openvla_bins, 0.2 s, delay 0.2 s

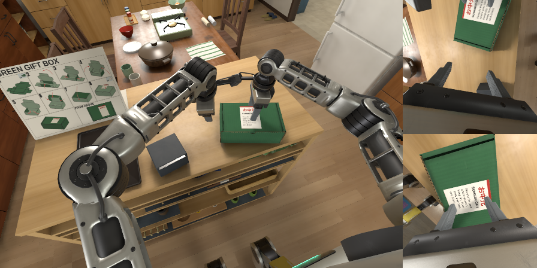R 197 -92 724, -3 56 83, 5 -82 56, 66. L 25 -93 628, 14 20 97, 1 98 -21, 80. Base. Camera 662, -5 -58 -81

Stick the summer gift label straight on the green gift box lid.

153 122 106 133 128 130 247 128 128 127 127 129 128 233 128 128 128
